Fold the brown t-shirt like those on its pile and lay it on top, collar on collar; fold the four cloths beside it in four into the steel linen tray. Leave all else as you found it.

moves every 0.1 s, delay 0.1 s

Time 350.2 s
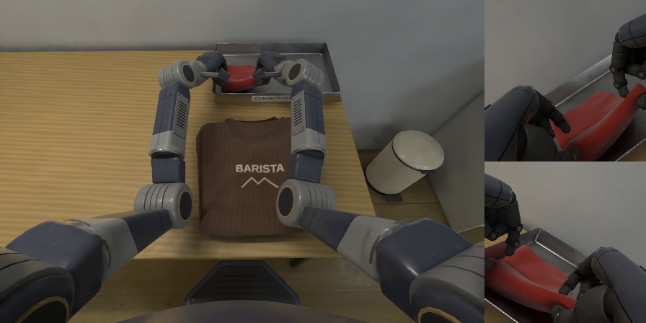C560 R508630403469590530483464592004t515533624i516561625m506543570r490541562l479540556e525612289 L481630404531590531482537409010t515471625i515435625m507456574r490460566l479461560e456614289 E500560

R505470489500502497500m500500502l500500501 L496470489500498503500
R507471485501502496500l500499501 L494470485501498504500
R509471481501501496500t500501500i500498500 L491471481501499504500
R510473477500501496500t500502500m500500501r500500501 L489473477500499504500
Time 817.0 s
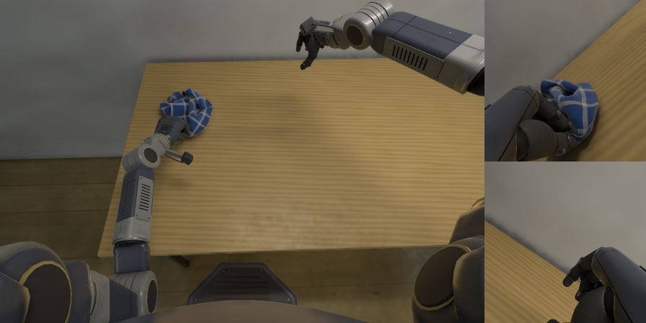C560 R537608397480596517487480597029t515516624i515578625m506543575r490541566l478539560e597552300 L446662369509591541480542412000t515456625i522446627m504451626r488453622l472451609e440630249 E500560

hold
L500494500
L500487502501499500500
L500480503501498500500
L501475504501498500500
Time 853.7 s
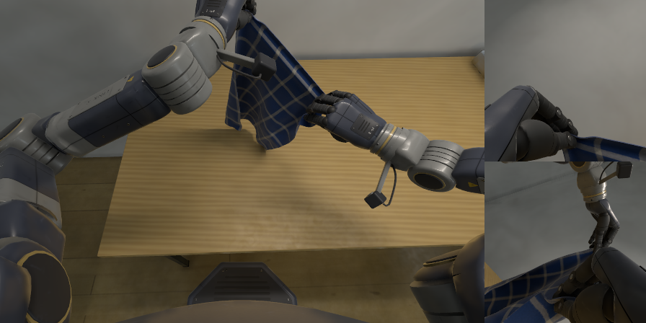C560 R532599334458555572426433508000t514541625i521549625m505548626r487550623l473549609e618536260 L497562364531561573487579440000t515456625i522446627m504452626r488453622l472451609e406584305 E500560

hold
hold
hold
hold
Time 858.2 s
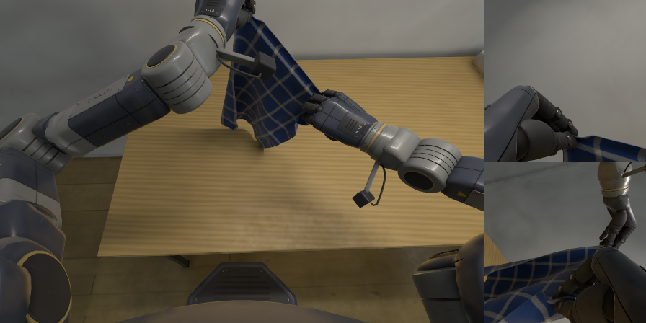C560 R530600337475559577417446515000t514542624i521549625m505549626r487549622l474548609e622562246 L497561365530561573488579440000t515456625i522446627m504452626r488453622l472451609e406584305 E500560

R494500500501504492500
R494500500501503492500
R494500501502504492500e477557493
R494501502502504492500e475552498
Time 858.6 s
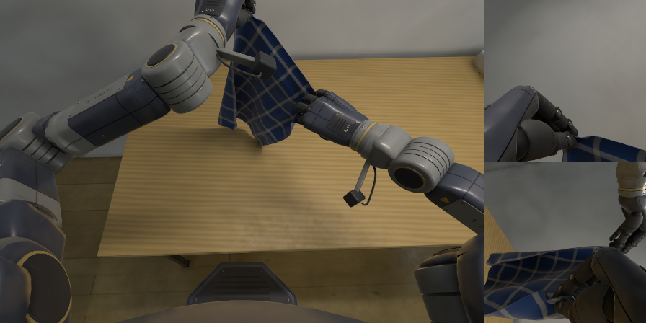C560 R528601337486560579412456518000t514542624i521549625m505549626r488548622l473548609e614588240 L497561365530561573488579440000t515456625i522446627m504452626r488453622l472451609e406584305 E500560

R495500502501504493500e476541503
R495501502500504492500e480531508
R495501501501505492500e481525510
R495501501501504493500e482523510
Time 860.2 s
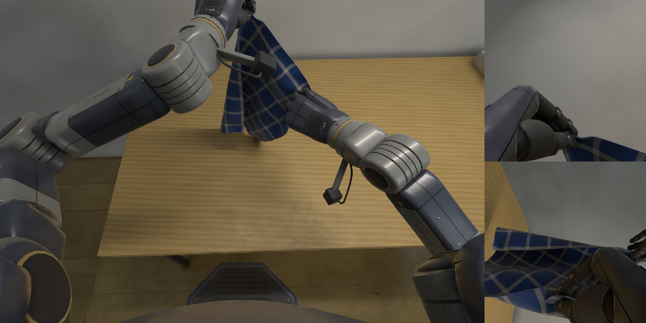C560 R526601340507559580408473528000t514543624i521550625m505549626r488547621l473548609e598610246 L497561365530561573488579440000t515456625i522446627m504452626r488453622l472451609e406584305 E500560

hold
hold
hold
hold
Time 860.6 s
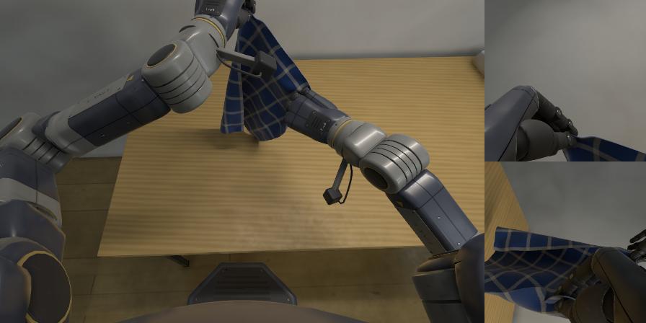C560 R526601340507559580408473528000t514543624i521550626m505549626r488547621l473548609e598610246 L497561365530561573488579440000t515456625i522446627m504452626r488453622l472451609e406584305 E500560

hold
hold
hold
hold
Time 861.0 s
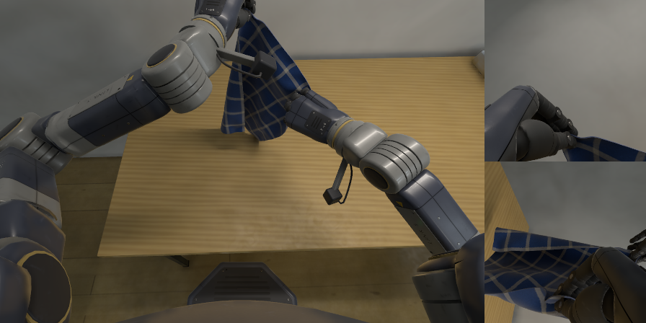C560 R526601340507559580408473528000t514543624i521550626m505549626r488547621l473548609e598610246 L497561365530561573488579440000t515456625i522446627m504452626r488453622l472451609e406584305 E500560

hold
hold
hold
hold
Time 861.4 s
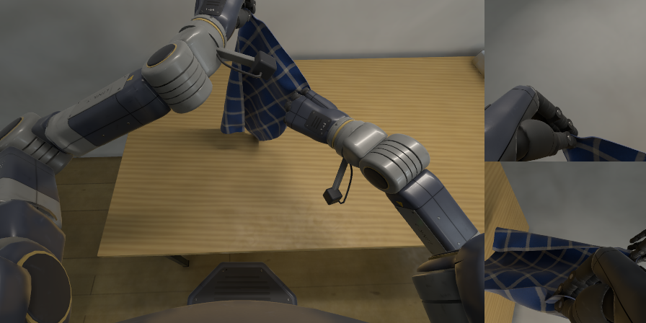C560 R526601340507559580408473528000t514543624i521550626m505549626r488547621l473548609e598610246 L497561365530561573488579440000t515456625i522446627m504452626r488453622l472451609e406584305 E500560

hold
hold
hold
hold
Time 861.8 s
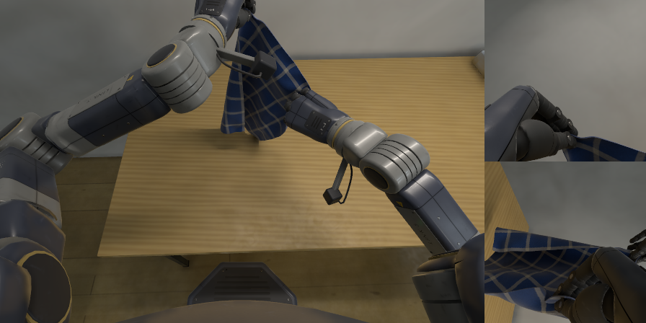C560 R526601340507559580408473528000t514543624i521550626m505549626r488547621l473548609e598610246 L497561365530561573488579440000t515456625i522446627m504452626r488453622l472451609e407584305 E500560

hold
hold
Le507515496
Le516529493
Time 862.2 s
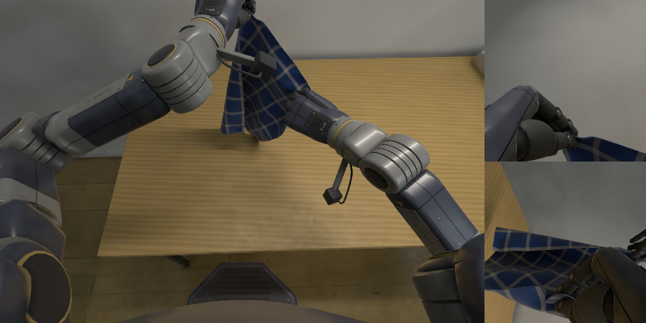C560 R526601340507559580408473528000t514543624i521550626m505549626r488547621l473548609e598610246 L497561365530561573488579440000t515456625i522446627m504452626r488453622l472451609e408587304 E500560

Le522534491
Le524533490
Le525530488
Le526528488
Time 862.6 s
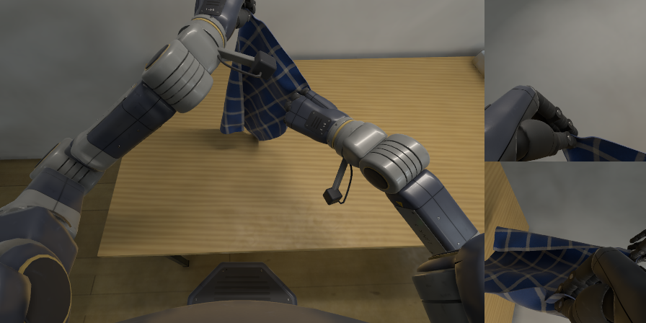C560 R526601340507559580408473528000t514543624i521550626m505548626r488547621l473548609e598610246 L497561365530561573487579439000t515456625i522446627m504452626r488453622l472451609e418601300 E500560

Le525524488
Le517515492
hold
hold
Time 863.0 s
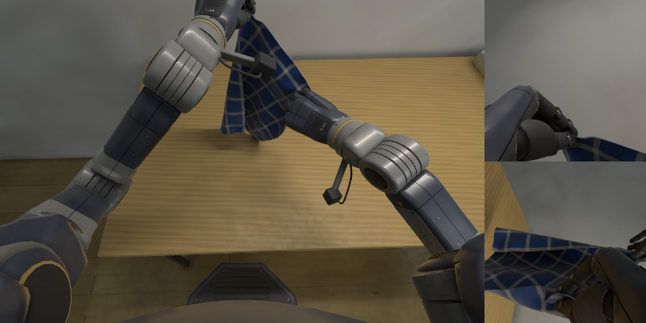C560 R526602340507559580408473528000t514543624i521550626m505548626r488547621l473548609e598610246 L497561365530561573487579440000t515456625i522446627m504452626r488453622l472451609e425607297 E500560

hold
R500496498500499502500 L499499499500501500500
R500493496498497503500 L499499498500503500500
R502489494497496505500 L498499498500504499500
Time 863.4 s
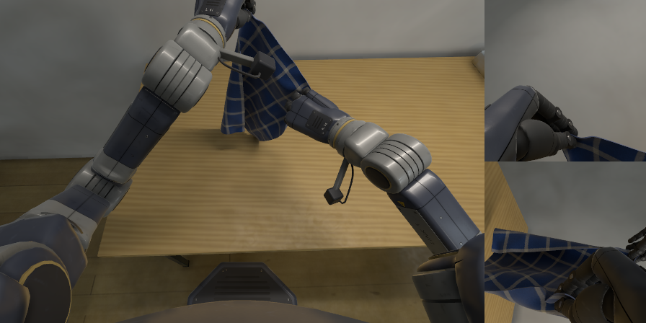C560 R526600339504560580408471526000t514543624i521550626m505548626r488547621l473548609e600608246 L497561365532561573486579440000t515456625i522446627m504452626r488453622l472451609e424607296 E500560

R502486493496495506500 L498500499500505499500
R503484492495494507500 L497500499500506500500
R502484491495493508500 L497500498500507499500
R503484491495493508500 L496500498500507499500
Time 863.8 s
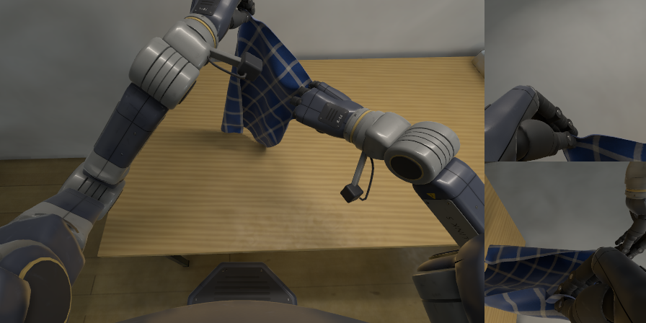C560 R527594336491565575409464521000t514543624i521550626m505549627r488547621l473548609e608599245 L497562364539561569482579441000t515456625i522446627m504452626r488453622l472451609e420608294 E500560

R503485491494493508500 L495501498500506499500
R502485491494493509500 L495501498499506499500
R502486491495493509500e506489495 L495501497499507499500
R502487491495492508500e503495496 L494501497500507500500
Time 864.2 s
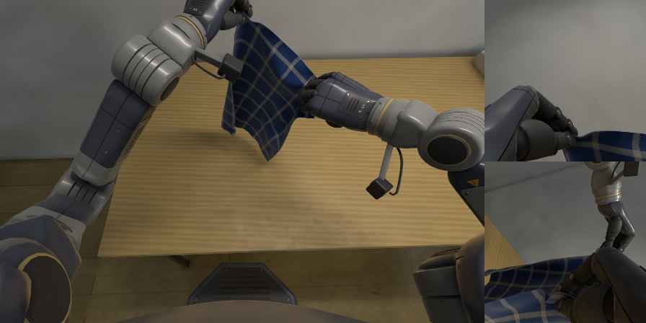C560 R528588332475569568412454515000t514543624i521550626m505548626r488547621l473548609e612592243 L495562364546561565477578442000t515455625i522446627m504452626r488453622l472451609e415608292 E500560

R501488490494492508500 L494501497500507499500
R501489490494493509500 L494502497500507499500
R501489490494493509500 L493502497500507499500
R501490490494493508500 L492502496500507499500
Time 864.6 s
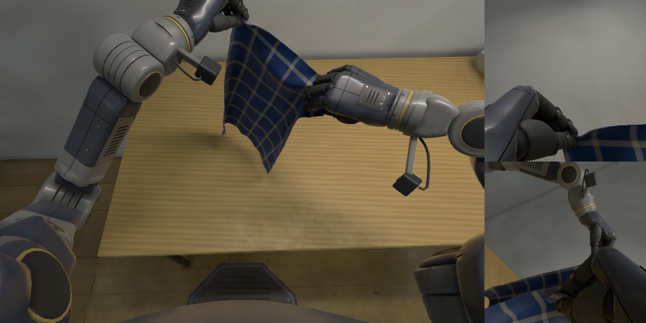C560 R528583328459571558418444510000t514543624i521550626m505548626r488547621l473548609e611594241 L493563363553561560472579445000t514455625i522446627m504451626r488453622l472451609e409607289 E500560

R501491490495492508500 L492503496500506499500
R501493490495492508500 L492503496499506500500
R501494490494493508500 L492503497499507500500
R501495490494493508500 L492503496500507499500
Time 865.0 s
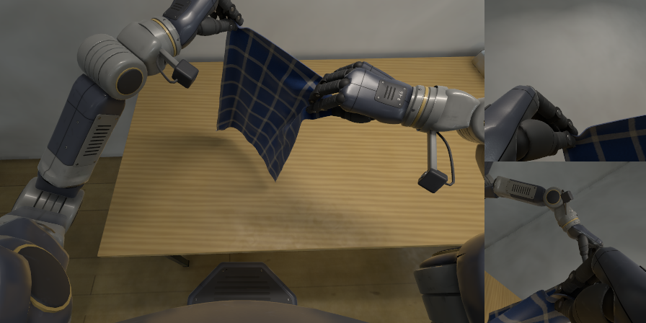C560 R528580324445569547424435506000t515543624i521551626m505548626r488547621l473548609e609597241 L490565361559561553467578447000t514455625i522446627m504451626r488453622l472451609e403605286 E500560

R501496491494493508500 L491504496500507499500
R500496490494493508500 L491505496500507499500e483491492
R500497490494493508500 L491504496500507499500e483491492
R500499490495493507500 L491505495499507500500e486491492
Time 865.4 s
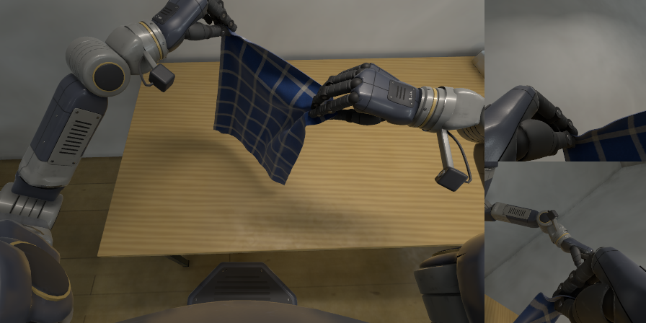C560 R528578319432565535432427504000t515543624i521551626m505548626r488547621l473548609e607600241 L487567360565560547463579451000t514454625i522446627m504451627r488453622l472451609e396602282 E500560

R498500490495494505500 L490506496499508501500e488492493
R494500489495495503500 L488511495499510501500e492498491
R489500489496495501500 L485515494499511501500t507459477e498506490
R485499489497495500500 L484517493500511502500e503510490
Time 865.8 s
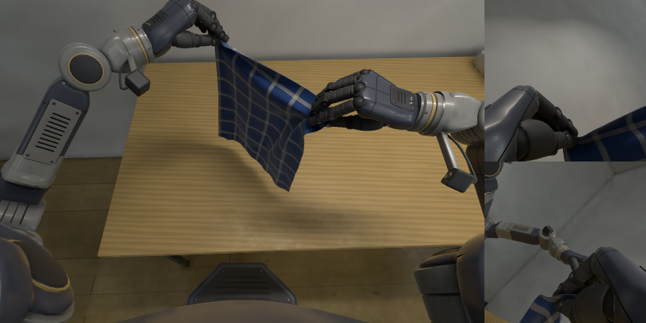C560 R525579315426563524435424504000t514543624i521551626m505548626r487548622l473548609e606602242 L482572358570562537455577455000t514454625i522446627m504450627r488453622l472451609e392602278 E500560

R485499491497496500500 L485517493500510502500e505510491
R488499492498497500500 L489514494500508501500
R492500494499498500500 L493510495500506501500m501514492
R497500496 L496505497
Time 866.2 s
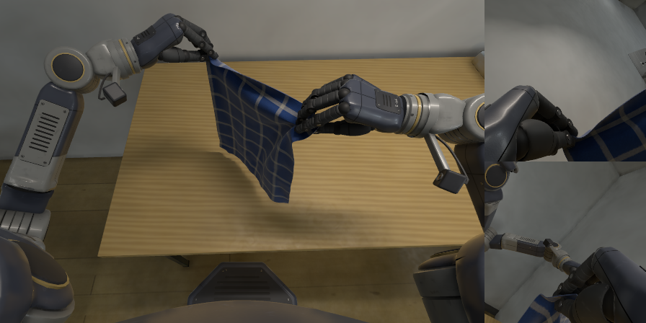C560 R520579312426564519435424503000t515543624i521551626m505548627r488548621l473548609e607601244 L477578355572563529449577461000t514454625i522446627m504450627r488453622l472451609e394606274 E500560

hold
R500499499
hold
hold
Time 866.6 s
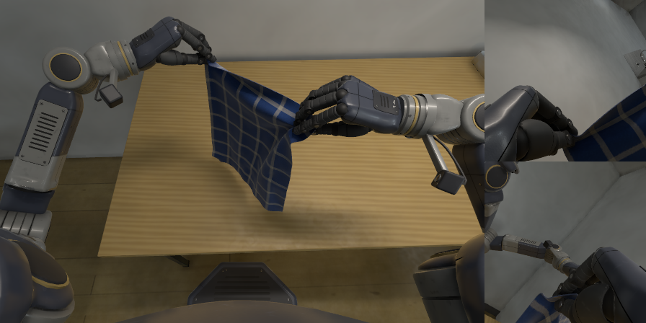C560 R520579312425564518435424503000t514543624i521550626m505548627r488547621l473548609e606601244 L477579355572563528448576462000t514454625i522446627m504450627r488453622l472451609e394606274 E500560

hold
Rt506536479
L500499499
hold
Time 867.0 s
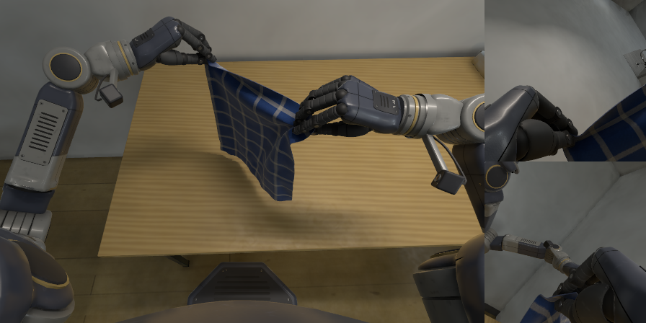C560 R520579312425564518435424503000t515543624i521551626m505548626r488547621l473548609e607601244 L477579355572563528448576461000t514454625i522446627m504450627r488453622l472451609e394606274 E500560

hold
hold
L500499499
hold
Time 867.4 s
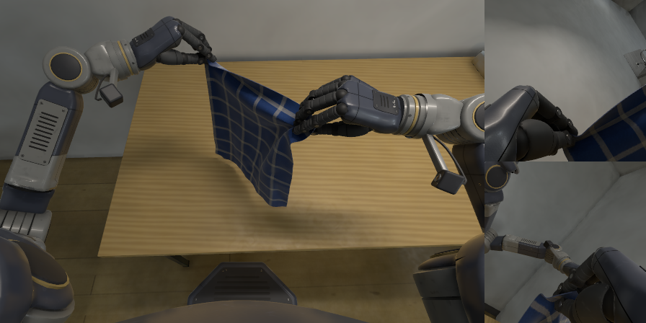C560 R520579312425564518435424503000t515543624i521551626m505548626r488547621l473548609e607601244 L477579355572563528448576461000t514454625i522446627m504450627r488453622l472451609e394606274 E500560

hold
hold
hold
hold
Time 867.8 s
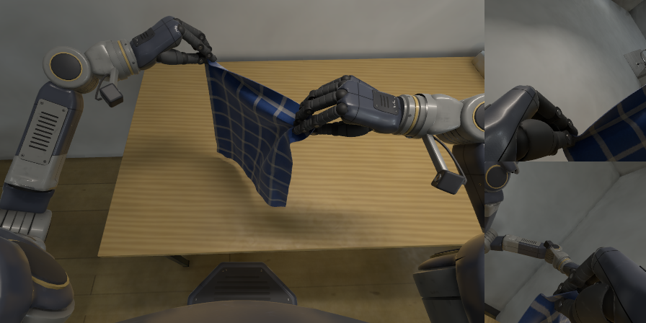C560 R520579312425564518435424503000t515543624i521551626m505548626r488547621l473548609e607601244 L477579355572563528448576461000t514454625i522446627m504450627r488453622l472451609e394606274 E500560

hold
hold
hold
hold
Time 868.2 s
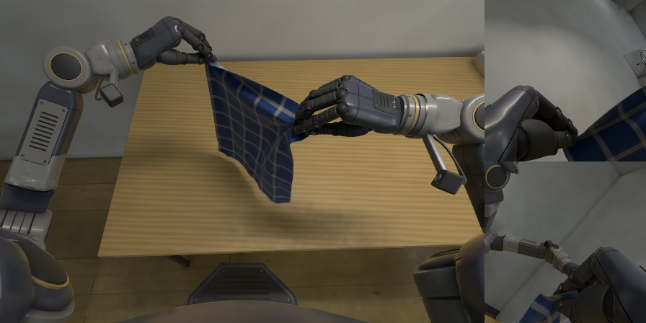C560 R520579312425564518435424503000t515543624i521551626m505548626r488547621l473548609e607601244 L477579355572563528448576461000t514454625i522446627m504450627r488453622l472451609e394606274 E500560

hold
hold
hold
hold
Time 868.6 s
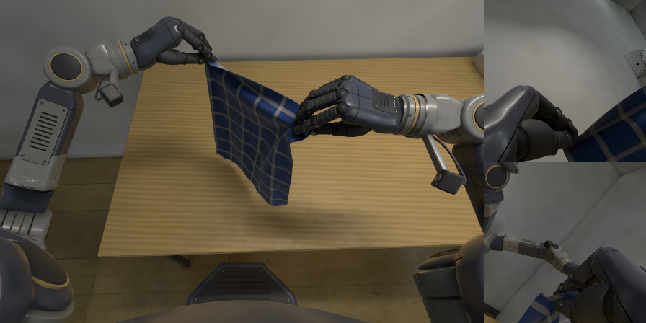C560 R520579312425564518435424503000t515543624i521551626m505548626r488547621l473548609e607601244 L477579355572563528448576461000t514454625i522446627m504450627r488453622l472451609e394606274 E500560

hold
hold
hold
hold
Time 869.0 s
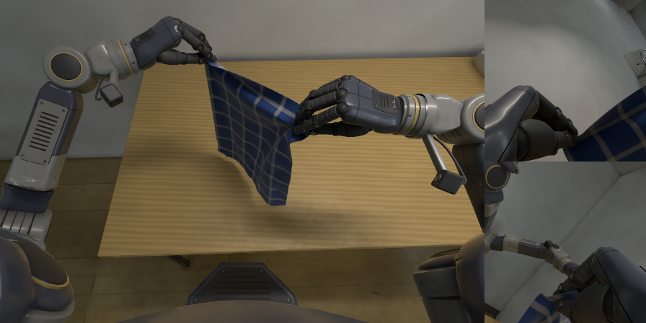C560 R520579312425564518435424503000t515543624i521551626m505548626r488547621l473548609e607601244 L477579355572563528448576461000t514454625i522446627m504450627r488453622l472451609e394606274 E500560

hold
hold
hold
hold
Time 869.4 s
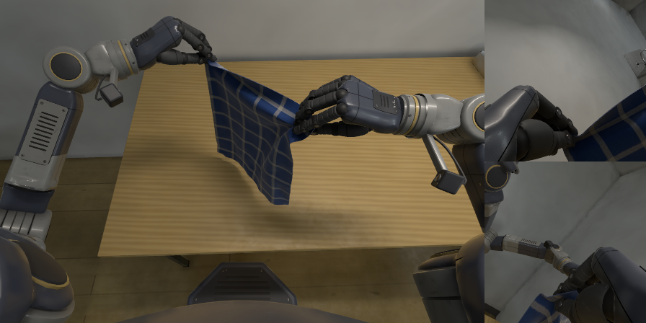C560 R520579312425564518435424503000t515543624i521551626m505548626r488547621l473548609e607601244 L477579355572563528448576461000t514454625i522446627m504450627r488453622l472451609e394606274 E500560

hold
hold
hold
hold
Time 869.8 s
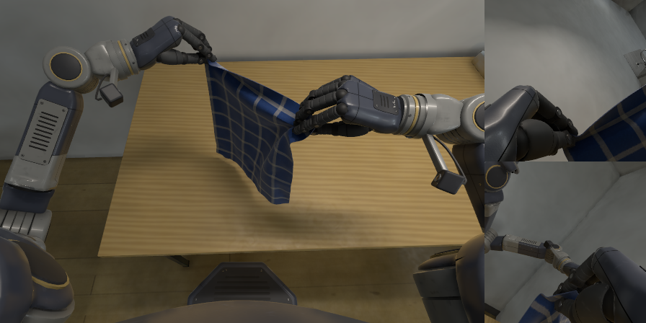C560 R520579312425564518435424503000t515543624i521551626m505548626r488547621l473548609e607601244 L477579355572563528448576461000t514454625i522446627m504450627r488453622l472451609e394606274 E500560

hold
hold
hold
hold
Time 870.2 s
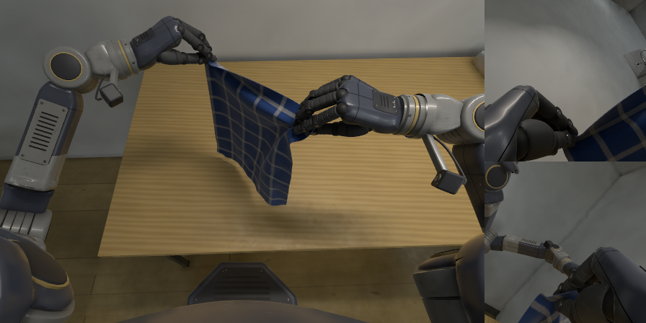C560 R520579312425564518435424503000t515543624i521551626m505548626r488547621l473548609e607601244 L477579355572563528448576461000t514454625i522446627m504450627r488453622l472451609e394606274 E500560

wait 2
R500505499 L500504499
R500511498 L500508499
R500517499 L500512499
R500521499 L500515499
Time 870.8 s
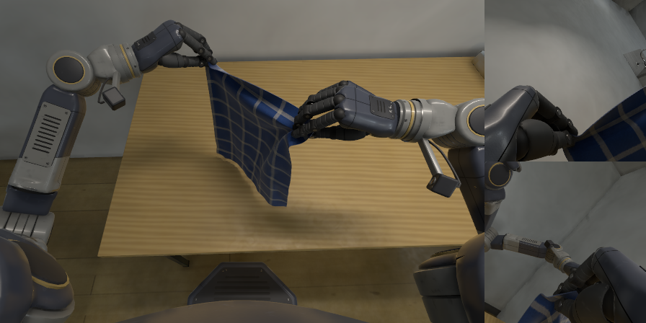C560 R520583312425564518435424503000t515543624i521551626m505548626r488547621l473548609e605603242 L477582355572563528448576461000t514453625i522446627m504450627r488453622l472451609e396608273 E500560

R501523500 L501517500
R503522501e490511495 L502517501
R507518505 L507516505
R511515510500499499500 L512514511499500501500e504498509
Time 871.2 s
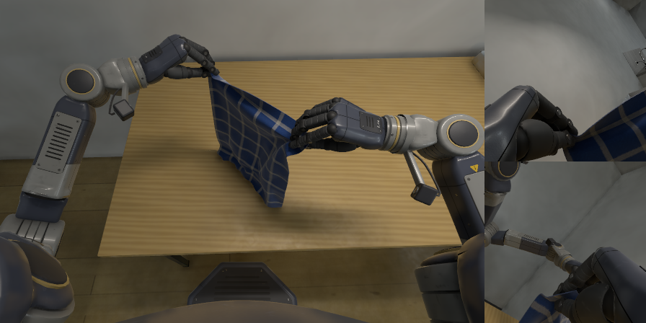C560 R521592313425564519435424503000t515543624i521551626m505548626r488547621l473548609e601607239 L479589357572563528448576461000t514453624i522446627m504450627r488453622l472451609e399611272 E500560

R515514514 L516513515e504495515
R517513516500500498500 L517513517499500501500
R516513515 L517514516499500502500
R514514513500500498500 L516514514499500502500
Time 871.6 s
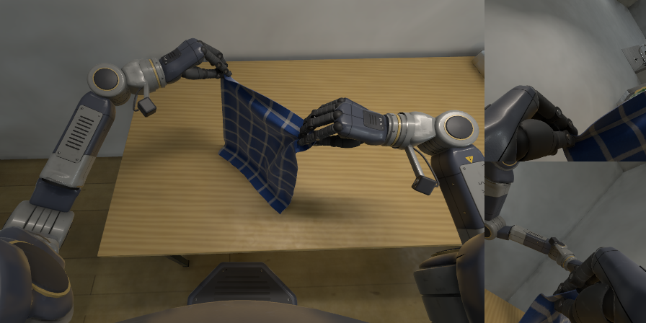C560 R528599320426565518434425502000t515543624i521551626m505548626r488547621l473548609e602607242 L486595364571565526446574460000t514453624i522446627m504450627r488453622l472451609e401609278 E500560

R513516512500500498500 L514515513
R513516512500500497500 L513516513499499501500
R513516512 L514517513499499502500
R513516512500500498500 L514517513499500502500
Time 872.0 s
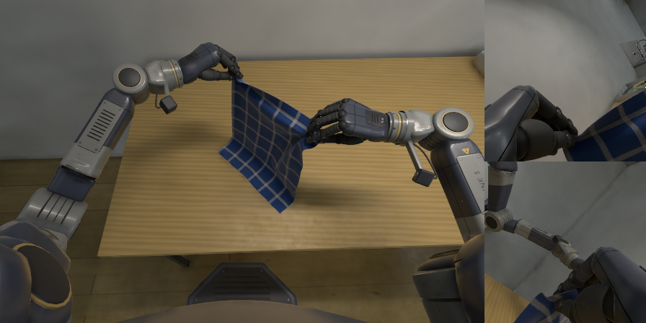C560 R534606325428568518432427502000t515543624i521551626m505548626r488547621l473548609e602606246 L492603370570567525445572458000t514453624i522446627m504450627r488453622l472451609e406609283 E500560

R513516512500501497500 L514517513499500501500
R513516512 L514517513499500501500
R512517512500500498500 L513517513498500502500e511495514
R512517512500500497500 L513516513e511494514
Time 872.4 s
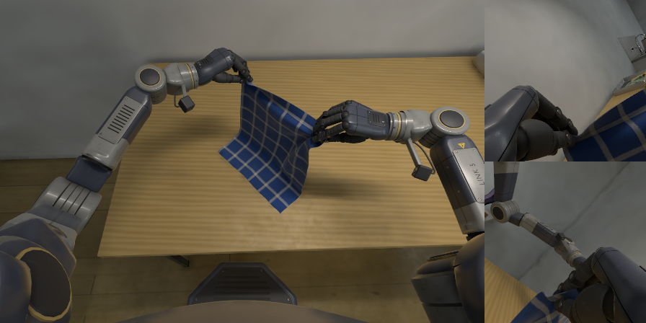C560 R540613331431570518430429503000t515543624i521551626m505548626r488547621l473548609e603605250 L498611376568569523443570457000t514453624i522446627m504450627r488453622l472451609e411608289 E500560

R513517512500500497500 L513517513499499502500
R513516512500500497500 L514517513499499502500
R512516512500500497500 L514517513498500502500
R513516512500500497500i497476488 L513516513
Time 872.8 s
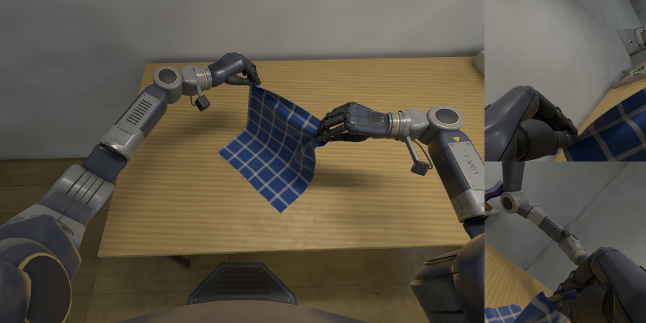C560 R546621337433573518427432503000t515543624i521551626m505548626r488547621l473548609e603603255 L505619382566572521441567455000t514453624i522446627m504450627r488453622l472451609e418607294 E500560

R513516513500500497500 L513516513499500501500
R513515513500500496500 L514516513498499502500
R513515513500501495500 L514516514498499503500
R512515512500501495500 L513516513498500502500
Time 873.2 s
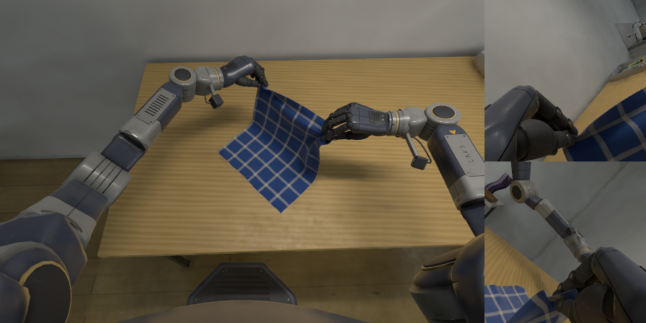C560 R552629343437576518423436503000t515544624i522551626m505548626r488547621l473548609e604601261 L511627389564574520440564453000t514453624i522446627m504450627r488453622l472451609e426604300 E500560

R512514512500500495500 L512514512499500502500
R511512511500500496500 L511512511499500502500
R508509508500500497500 L508509509
R505505505500500497500 L506506505499499501500
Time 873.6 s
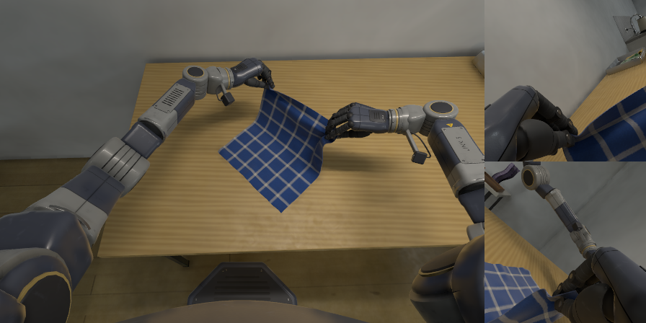C560 R557635348442579517420440503000t515544624i522551626m505548626r488547621l473548609e603599267 L516633394562576518438562452000t514453624i522446627m504450627r488453622l472451609e436600305 E500560

R502502502 L502502501
R500500499
L498499499
hold
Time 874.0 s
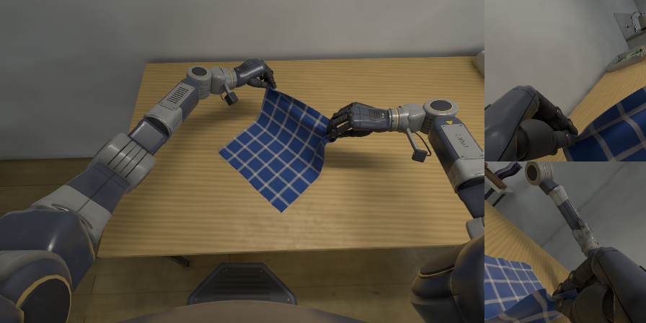C560 R558635349443580517419442503000t515544624i522551626m505548626r488548622l473548609e604598268 L517634395562577518438561451000t514453624i522445627m504450627r488453622l472451609e437600305 E500560

hold
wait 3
L498498498
hold
hold
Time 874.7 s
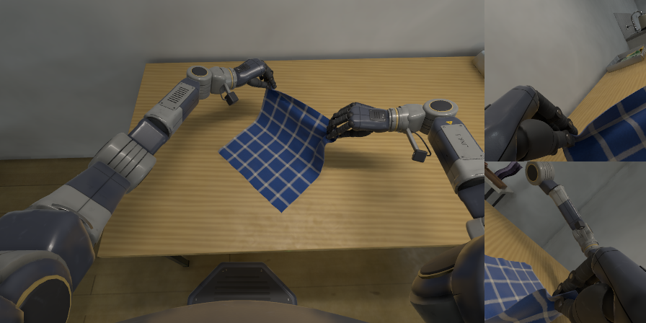C560 R558635349443580517419442503000t515544624i522551626m505548626r488548622l473548609e604598268 L517633394562577518438561451000t514453624i522445627m504450627r488453622l472451609e437600305 E500560

hold
R497499496500500499500 L496499495500500501500
R495499493499500498500 L493499491
R494500490499499497500 L489500486500499502500e481507493
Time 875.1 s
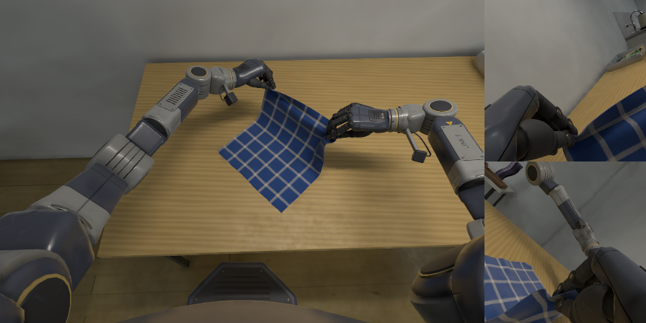C560 R557635347444581517418443503000t515544624i522551626m505548626r488548622l473548609e604598266 L516633393561577517437560451000t514453624i522445627m504450627r488453622l472451609e434601304 E500560

R492500487499498496500 L487500483499499503500e476506491
R490501485499498495500 L485502480499499504500
R489503484499498495500 L484503480499498504500
R488504484499498495500 L484504480499498504500
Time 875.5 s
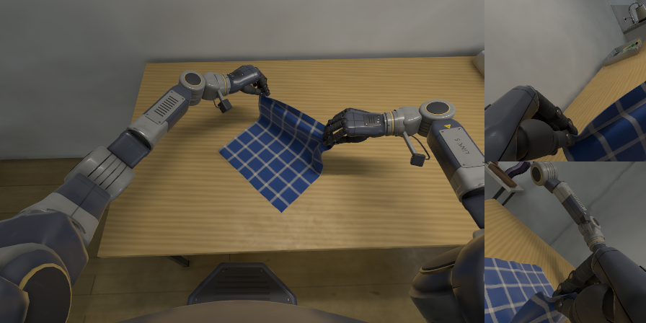C560 R553636342449585514415448502000t515544624i522551626m505548626r487548622l473548609e605599262 L510635385556581518435556449000t514453624i522445627m504450627r488453622l472451609e423604299 E500560

R487505483499499494500 L484504480499499504500
R486506483499499493500 L483506481497499504500
R485506483499499493500 L483507482496499505500
R483508483500500493500 L483509484496500505500e483497493
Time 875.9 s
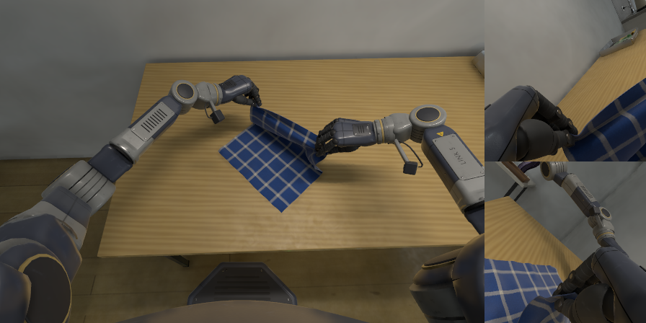C560 R548639335457590511410457501000t515544624i522551626m505548626r487548622l473548609e606599258 L503637377551585516433550446000t514453624i522445627m504450627r488453622l472451609e415606293 E500560

R482510483500500492500 L483511485496500505500e485497494
R482511483500500492500 L483513485495500505500e487498493
R482512483500500492500 L483513485495500505500e489499493
R483513483500500492500e499503494 L483513485495501505500e489499493
